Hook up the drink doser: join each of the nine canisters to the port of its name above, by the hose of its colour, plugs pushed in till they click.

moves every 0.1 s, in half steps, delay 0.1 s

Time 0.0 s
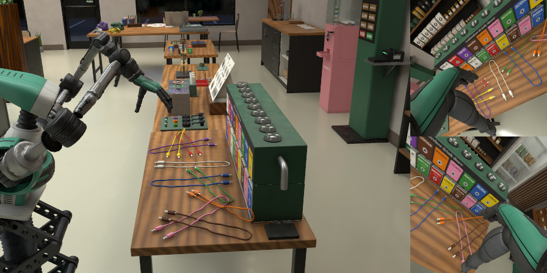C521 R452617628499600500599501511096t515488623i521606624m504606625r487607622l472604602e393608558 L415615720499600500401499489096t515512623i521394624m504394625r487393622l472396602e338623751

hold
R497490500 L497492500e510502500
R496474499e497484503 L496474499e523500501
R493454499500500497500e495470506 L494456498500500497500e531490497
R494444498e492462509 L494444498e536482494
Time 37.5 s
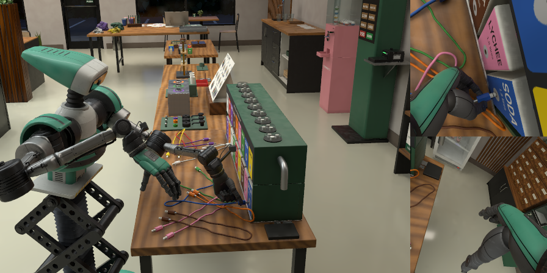C521 R465654539500600500594500466096t515488623i521606624m504606625r487607622l472604602e368629511 L532706611558560445504430429004t516466624i517441625m507455563r490457555l478458551e448671679

L502498501i505530485
L494498501
L487500500
L484500500t504473488i506527487
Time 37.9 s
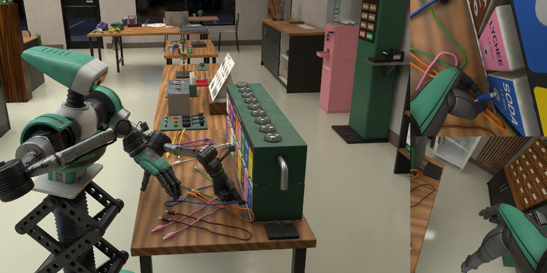C521 R465654539500600500594500466096t515488623i521606624m504606625r487607622l472604602e368629511 L531706611558560445504430429003t517466624i516441625m507455563r490457555l478458551e448672680

L487500500t503481493i504520492m500500499
Lt502487496i502514495
hold
Lt501487496i500515494
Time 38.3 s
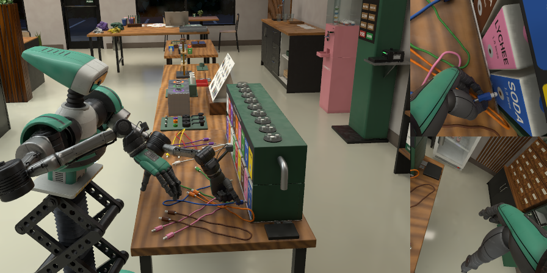C521 R465654539500600500594500466096t515488623i521606624m504606625r487607622l472604602e368629511 L529706611558560445504430429004t518467624i516441625m507455562r490457555l478458551e447673680

Li502514495
L502496501
L506492499
L510490500
L511494499
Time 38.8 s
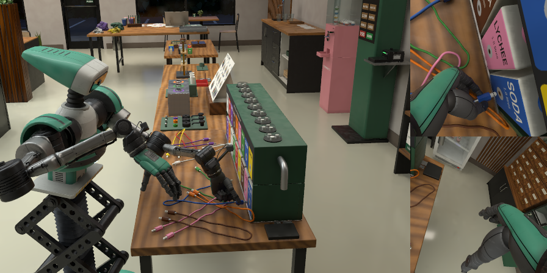C521 R465654539500600500594500466096t515488623i521606624m504606625r487607622l472604602e368629511 L530705611558560445504430429004t518467624i516441625m507455562r490457555l478458551e448672680

L510498500
L510500500
L507498501
hold
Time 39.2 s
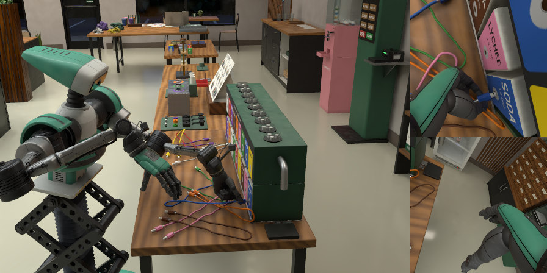C521 R465654539500600500594500466096t515488623i521606624m504606625r487607622l472604602e368629511 L532705611558560445504430429004t518467624i516441625m507455562r490457555l478458551e448671679

hold
hold
L507502501500504497500t501485495i503516494m500500501
L512502502499508494500
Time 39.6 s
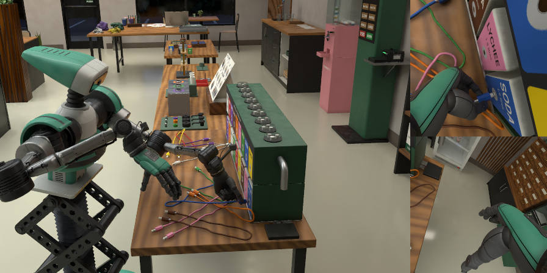C521 R465654539500600500594500466096t515488623i521606624m504606625r487607622l472604602e368629511 L532705611558560445504430429004t518467624i516441625m507455562r490457555l478458551e448671679

L513502503500502497500t501483494i503518493
L516498503499496502500t503480493i504522491
L517496501499492507500t504476491i505525489
L517496501499492507500t505473489i506528487
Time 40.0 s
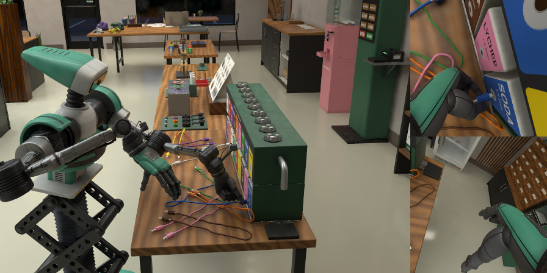C521 R465654539500600500594500466096t515488623i521606624m504606625r487607622l472604602e368629511 L534705612558559444503430429004t516467624i516441625m507455563r490457555l478458551e449670678

L517496501501494506500t505470487i506531485
L519496505t505467485i507533482
L517496504i507534482
Lt507469485
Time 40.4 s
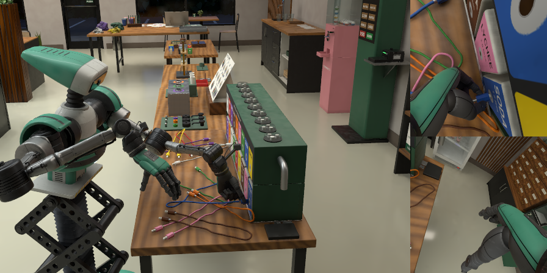C521 R465654539500600500594500465096t515488623i521606624m504606625r487607622l472604602e368629511 L535705612557562446508430429003t514465624i516440625m507455563r490457555l478458551e449667675

Lt508469485
hold
hold
L507498501498500499500t504484494i503518493
L502498501500500500500t500501500i500501500
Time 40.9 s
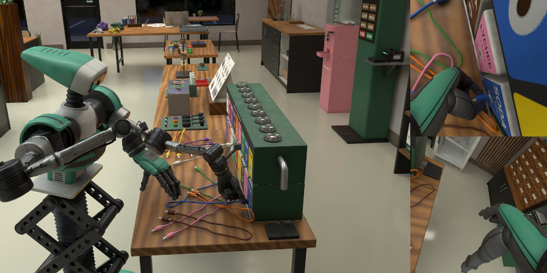C521 R465654539500600500594500466096t515488623i521606624m504606625r487607622l472604602e368629511 L535705612557562446508430429003t514465624i516440626m507455563r490457555l478458551e449667675

L502498501500496503500i500499500e504492501
L502500501500492503500t500501500i500499500e504490495
L496500502500490503500t501501500i500499500
L487502500500492503500t501502500i500498500
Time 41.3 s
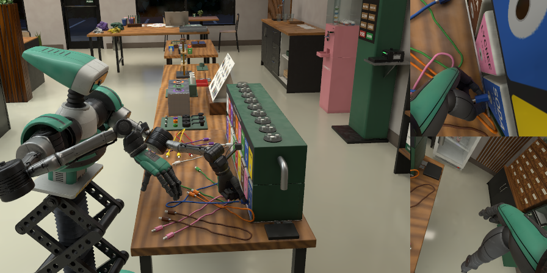C521 R465654539500600500594500466096t515488623i521606624m504606625r487607622l472604602e368629511 L535705612558563448513430429007t513468624i515438626m507455563r490457555l478458551e450666675

L474504500t500503499i499497499
L467504499
L474502500t500502500i500499500m500500502r500501502l500501501
Lt501501501m500502506r500502506l501502505
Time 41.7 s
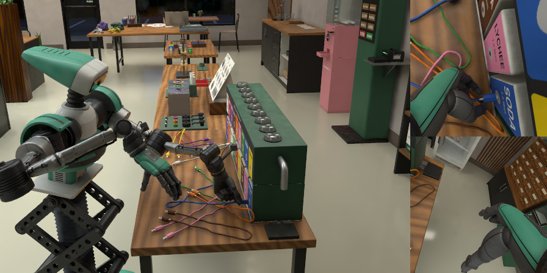C521 R465654539500600500594500466096t515488623i521606624m504606625r487607622l472604602e368629511 L530706612558563449514430430011t514470623i515435625m507455563r490457556l478458551e448670677

Lm500501504r500502504l500502503
Lt501499501i500503500m499501510r500502509l501502507
Lt501496501i501506500m499500507
Lt501495500i501506500
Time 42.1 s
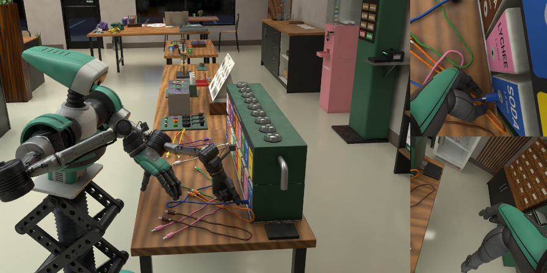C521 R465654539500600500594500466096t515488623i521606624m504606625r487607622l472604602e368629511 L530706612558563449514430430008t515470625i515437626m506457573r490460565l479461558e448670677

Lt500494500i500506500
Lt500494500i500506500l500500501
Lt500495500i500506500
Lt500495500i501507500
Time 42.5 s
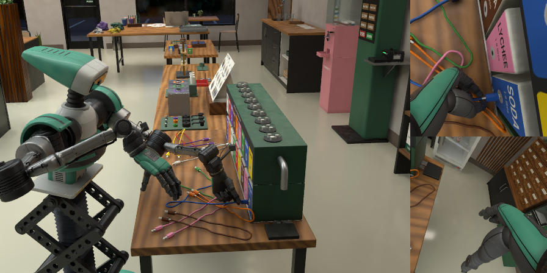C521 R465654539500600500594500466096t515488623i521606624m504606625r487607622l472604602e368629511 L530706612558563449514430430000t515464625i516443626m506456574r490460566l479461560e448670677

Lt501493498i502509497r500500499
Lt502482494i504520493m500500497r500500497l500500498
Lt503472488i505528487l501500497
L503500500500498500500t503469487i503529486m500500497r500500497
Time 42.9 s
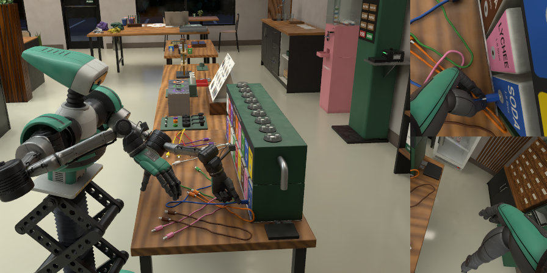C521 R465654539500600500594500466096t515488623i521606624m504606625r487607622l472604602e368629511 L529706612558564449515431430000t516464625i522447626m506456572r490460564l479461558e448670677

L504498501m500500497r500500497l501499497
Lm500500497
Lt504478492i503522491m500500497r500500497l500500498
Lt503485495i502515494m500500497r500500497l500500498
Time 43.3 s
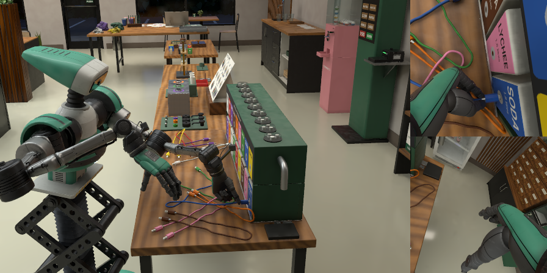C521 R465654539500600500594500466096t515488623i521606624m504606625r487607622l472604602e368629511 L530706612558564450515431430000t513463625i517446626m506456568r490460561l479460555e448670677

L503500500m500500497l500500498
L504500498m500500497r500499497l500499498
L507496501m501500497l500499498
L510494500t503483494i502519493
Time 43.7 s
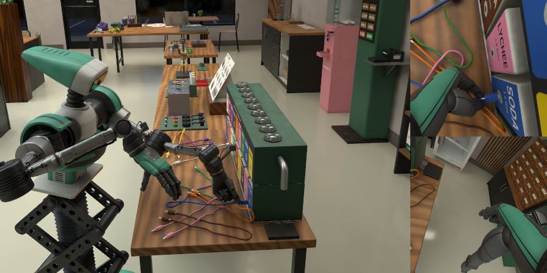C521 R465654539500600500594500466096t515488623i521606624m504606625r487607622l472604602e368629511 L530706612558564450515431430000t513462625i517444627m506456565r491459558l479460553e448669676

L514492502t504480493i503522491m500499498r499499499
L518492500t505478492i504525490r499499499l500499499
L521492499t506476490i505527488
L525494498t506474489i506530486r500499499
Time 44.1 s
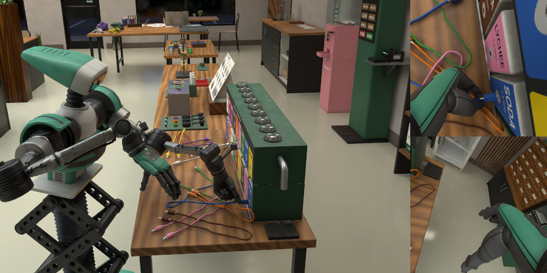C521 R465654539500600500594500466096t515488623i521606624m504606625r487607622l472604602e368629511 L531704612558564450516431429000t511460624i516443627m506455563r490458557l478458551e449668675

L527496499t507474488i506532485
L527498502t507474489r500499499
L523500504
L519498508
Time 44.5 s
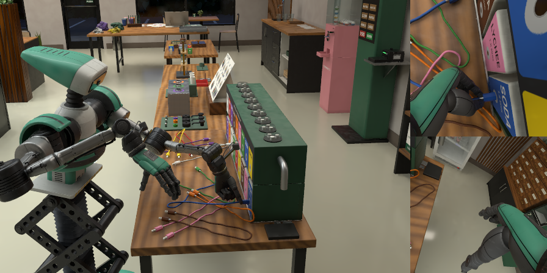C521 R464654539500600500594500465096t515488623i521606624m504606625r487607622l472604602e368629511 L532705611557565450516431429000t511460624i516443627m506455563r490457556l478458551e449667674

L519496508
L521492507
L520492504
L520492501
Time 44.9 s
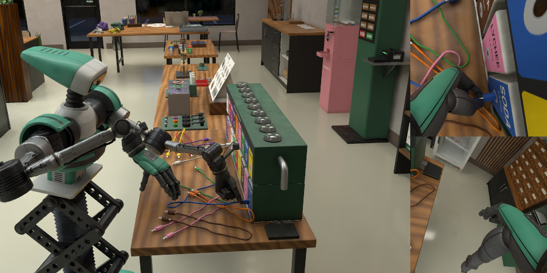C521 R465654538500600500594500465096t515488623i521606624m504606625r487607622l472604602e368629511 L532704611557565450516431429000t511459624i516443627m506455563r490457556l478458551e449667674

L520494504
L520496504
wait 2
L507498504498500499500t507478490i506529487m500500501r500500501
L497498500t506492496i503515494m500502503r500501504l501501503
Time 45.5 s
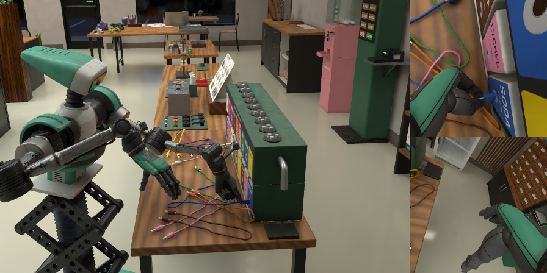C521 R465654539500600500594500466096t515488623i521606624m504606625r487607622l472604602e368629511 L532704611557565450516431430000t511460624i516443627m506455563r490457556l478458551e449667674

L494498501500500500500t504508500i500497498m500500506r500502509l501502507
L496494502t504512500i499490498m500501506r500501506l500502505
L495486509t504513500i499488498m500500505r500501503
L492480516m500500502r500500502l500500502
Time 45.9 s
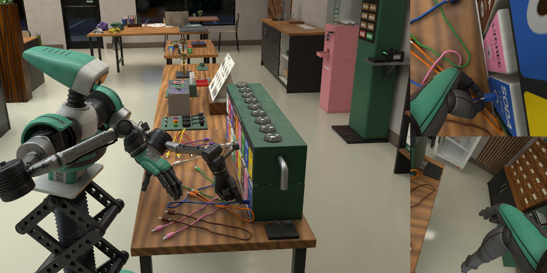C521 R466654539500600500594500466096t515488623i521606624m504606625r487607622l472604602e368629511 L532704612557565450516431430006t515468624i516439625m506456569r490459563l478460557e449668675

L489478522t500503500i499496500m500500502
L485474524i499500501m500500502r500500502e503506531
L479468516r500500502l500500501e503504528
L469460506i500502501m500500502
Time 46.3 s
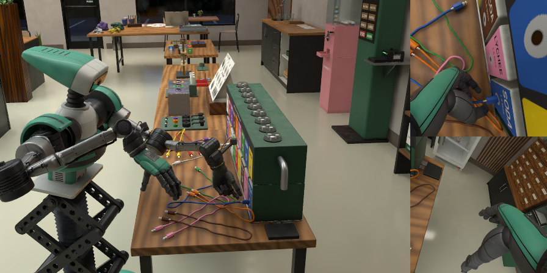C521 R465654539500600500594500466096t515488623i521606624m504606625r487607622l472604602e368629511 L529699616557565450516431430015t515474624i515432625m506457572r490459565l478460558e450669680

L453452497m500500502
L441448496m500500502
L434452495e487520500
L433460496e479528491
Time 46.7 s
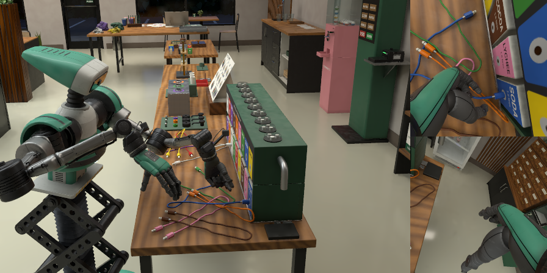C521 R465654539500600500594500466096t515488623i521606624m504606625r487607622l472604602e368629511 L519690616557565449516431430013t515473624i515433626m506457574r490459566l478460559e448672682

L436470496e476532485
L446482497e477528486
L466492498e485518490
hold
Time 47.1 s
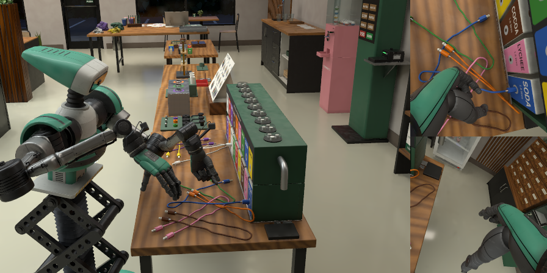C521 R465654539500600500594500466096t515488623i521606624m504606625r487607622l472604602e368629511 L507684615557565449516431430013t515473624i515433626m506457574r490459566l478460559e444677680

hold
hold
Rm500499500
Ri498500500m500485500r500492501l500499501
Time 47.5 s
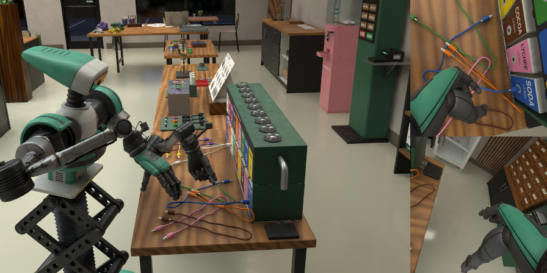C521 R465654539500600500594500466096t515488623i521606624m504606625r487607622l472604602e368629511 L507684615557565449516431430013t515473624i515433626m506457574r490459566l478460559e444677680

Ri496500500m500453485r500462496l502480507
Ri495500500m501444465r502437471l505448499
Ri496500500m502456453r502445450l507437472
Rm502481463r502471450l505457453
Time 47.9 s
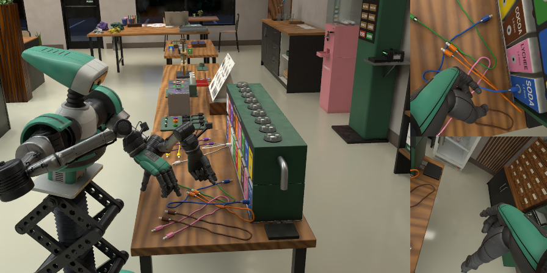C521 R465654539500600500594500466073t515488623i516605624m505546586r489541585l478544592e368629511 L507684615557565449516431430013t515473624i515433626m506457574r490459566l478460559e444677680

Rr501494474l502484460
Rm501499493l500499483
Rm500499498r501500498l501500497
Rl501500498 L492492506502506501500e508492515
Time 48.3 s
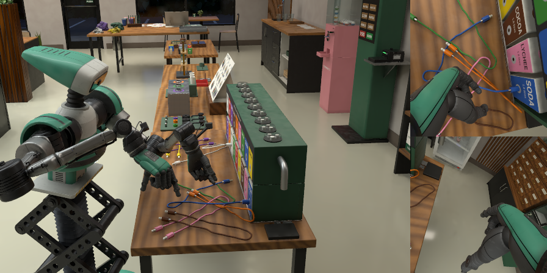C521 R465654539500600500594500466072t515488623i515605624m506544574r490540569l479538563e368629511 L507684615557565449516431430013t515473624i515433626m506457574r490459566l478460559e444677680

L482480519505518504500e525476544
Rr500500498 L475466539511534509500e546446585
Rl500500498 L473460564517548511500e549426611
L478458583523556514500e536420616
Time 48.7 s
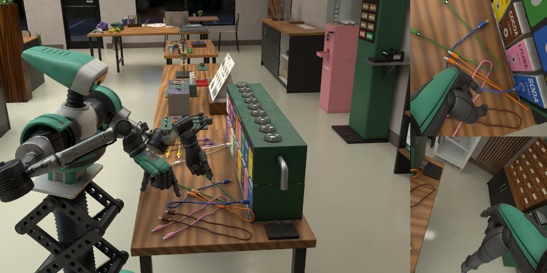C521 R465654539500600500594500466072t515488623i515605624m506543574r490540567l479539561e368629511 L501678624540572443501438422013t515473624i515433626m506457574r490459566l478460559e451668694

Rr500500499 L482458594525562513500e519426609
L488460599527566512500e507430602
L492460600526566509500e497424604
L494462601527566505500e487414603
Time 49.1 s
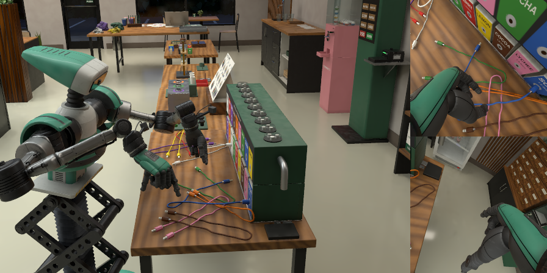C521 R465654539500600500594500466072t515488623i515605624m506543574r490540566l479539560e368629511 L498672641513583446473450418013t515473624i515433626m506457574r490459566l478460559e453654715

L495462603530564501500e477408600
L495464603530564499500e463412594
L495464603528564497500e453424588
L497466601526564493500e446448577
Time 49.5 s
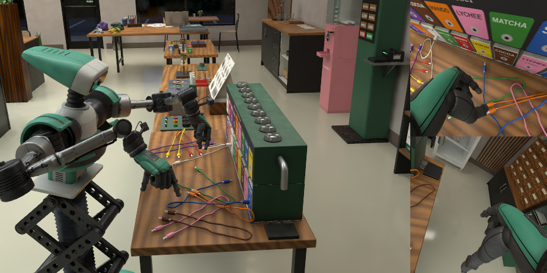C521 R465654539500600500594500466072t515488623i515605624m506543574r490540566l479539560e368629511 L497664665491593465434468432013t515473624i515433626m506457574r490459566l478460559e447636735

L497468601526564490500e440472572
L496470598526564488500
L498472597526564485500
L497474591522562482500
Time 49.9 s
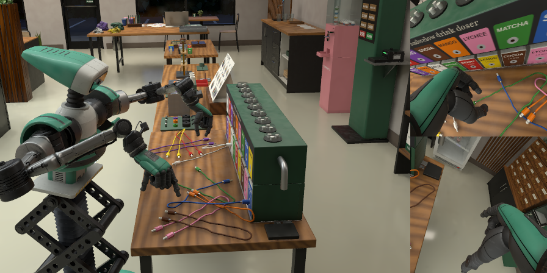C521 R465654539500600500594500466072t515488623i515605624m506543574r490540566l479539560e368629511 L496659683488598483411482459013t515473624i515433626m506457574r490459566l478460559e434632749

L496474583519560480500
L495480569517554480500
L496484551514546483500
L499492533509532489500
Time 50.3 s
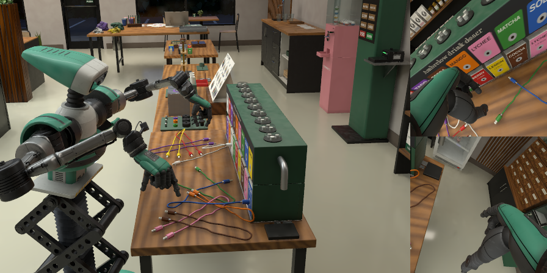C521 R465654539500600500594500466072t515488623i515605624m506543574r490540566l479539560e368629511 L496655698498600498400497494013t515473624i515433626m506457574r490459566l478460559e419631759

L501496514504516495500
hold
hold
hold
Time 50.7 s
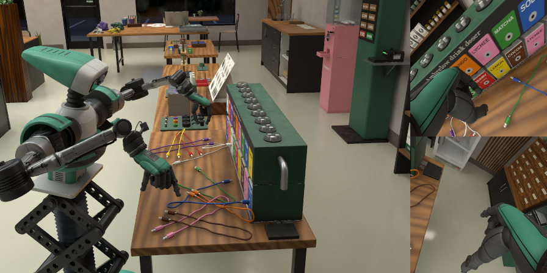C521 R465654539500600500594500466072t515488623i515605624m506543574r490540566l479539560e368629511 L496655700499600500400499501013t515473624i515433626m506457574r490459566l478460559e416631760

B500501501
B500506510
B499515527
B497524546
B496531558
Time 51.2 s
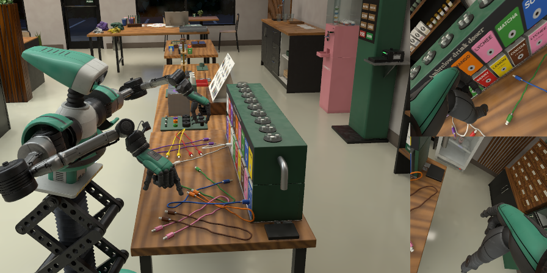C521 R470655546500600501595500470072t515488623i515605624m506543574r490540566l479539560e377629516 L494654708499600500400499497013t515473624i515433626m506457574r490459566l478460559e409631768

L498502512 B496533562
B497531557
B498523544
B499513525
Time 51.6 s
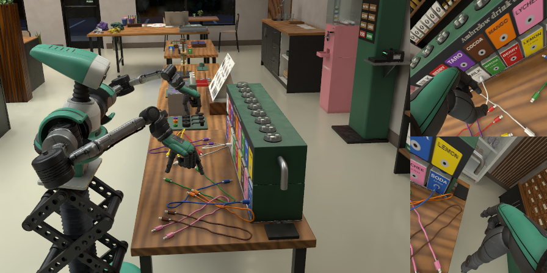C521 R485654580500600500599500486072t515488623i515605624m506543574r490540566l479539560e397629532 L481655744500600499402499480013t515473624i515433626m506457574r490459566l478460559e388631786

hold
hold
hold
hold
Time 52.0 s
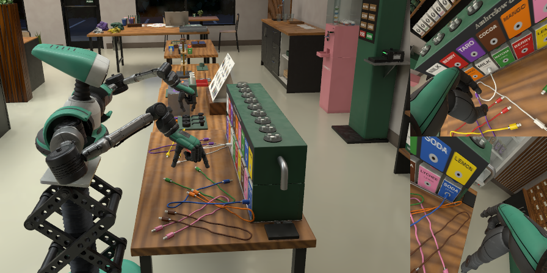C521 R487654583500600500599500489072t515488623i515605624m506543574r490540566l479539560e399629533 L479654747500600500403499478013t515473624i515433626m506457574r490459566l478460559e386631787

hold
hold
hold
hold
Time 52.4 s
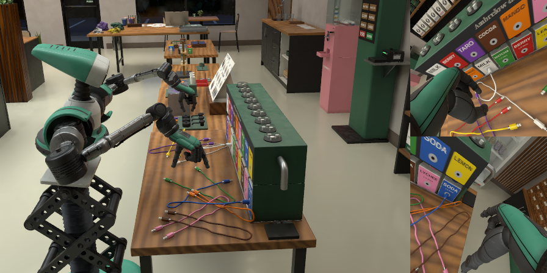C521 R487654584500600500599500489072t515488623i515605624m506543574r490540566l479539560e399629534 L479655748500600499403499478013t515473624i515433626m506457574r490459566l478460559e386631787

R508500522506512499500t500503501i500492502
R515502551511524496500t500509502i500486502
R525516580515532494500t500511501i500484501
R529532597518536494500t500511501i500488500
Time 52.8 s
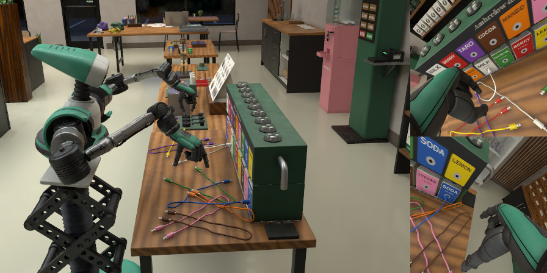C521 R488655590502600505598499478061t515493624i515595626m506543574r490540566l479539560e406628536 L479654748500600500403500478013t515473624i515433626m506457574r490459566l478460559e386631787

R531546606518538494500t500510500i500490500
R533552608518538491500t500510500i500488500
R531556609516538490500t500510500i500489500e596506566
R531556609515536489500t500510500i500489500e592510574
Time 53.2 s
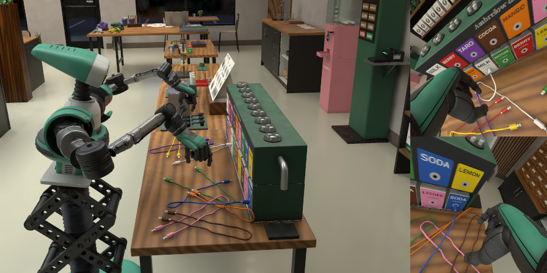C521 R496664611509598515589499454041t515506625i515580626m506543574r490540566l479539560e425629546 L479655748500600500403499478013t515473624i515433626m506457574r490459566l478460559e386631787

R531558609515536489500t500509500i500488500e591514588
R531560609515536489500t500509500i500495500
R531562606513534487500t500509500i500494500
R530564605511534486500t500510500
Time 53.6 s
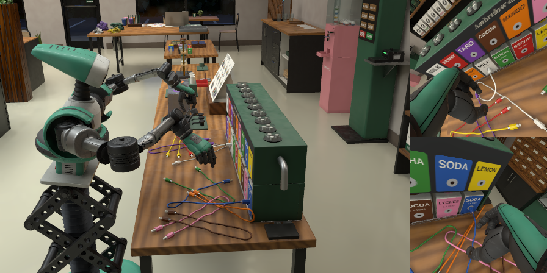C521 R503676634521596520574498433025t515517625i516569626m506543574r490540566l479539560e442633565 L479655748500600500403499478013t515473624i515433626m506457574r490459566l478460559e386631787

R530566605511534486500t500504499i500493499
R531568604510534485500t502521495i503478493m500500498r500501498l500501498
R530570598509532486500t500504500i499500500m500501500r499500500l500501500e533524626
R527570590507530485500t501511498i501493498m500500499r500500499l500500499e520522623
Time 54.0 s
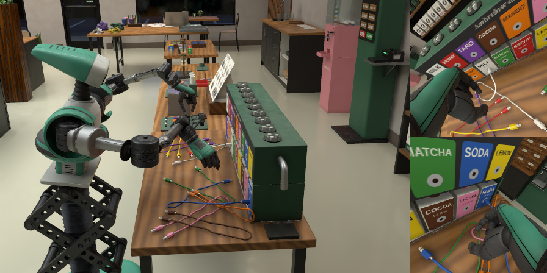C521 R510690654534592520556497417004t516531623i517555623m506543573r490540565l479539559e452640590 L479655748499600500403499478013t515473624i515433626m506457574r490459566l478460559e386631787

R524562572505524488500t499494502i498513503m500500501r500500501l500500501
R519554552505516491500i499507501
R514532527504510495500t499494501
R505514509
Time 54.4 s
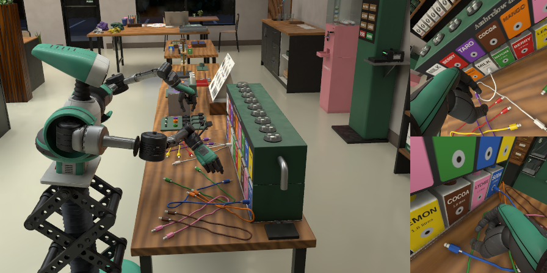C521 R515702668544588517542496409010t516529624i516565625m506543574r490540566l478539560e452645607 L479655748500600500403499478013t515473624i515433626m506457574r490459566l478460559e386631787

hold
hold
hold
R512514517
